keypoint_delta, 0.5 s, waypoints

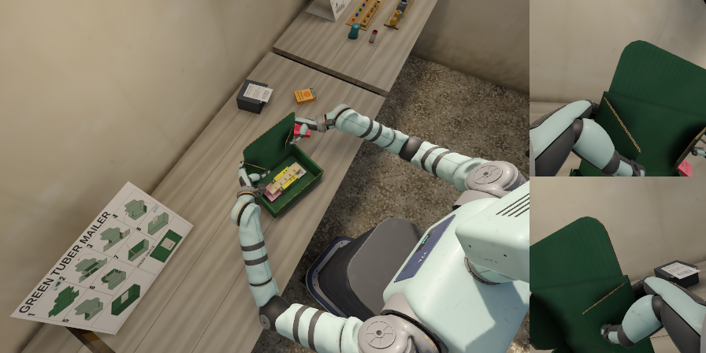R 47 760 477, -68 42 -60, -65 2 76, 18, tips 12 21 104, 17 51 105, 4 52 105. L -55 760 372, 58 43 69, 77 -2 -63, 61, tips 13 0 105, 18 -72 105, 3 -74 105. Base. Camera 937, -4 92 40, 100 4 0

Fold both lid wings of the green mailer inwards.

R517498504487503516495500511t501500500i500498499m500499499 L497497484476506521496499496t501496500i499501500m500500500 B500500500
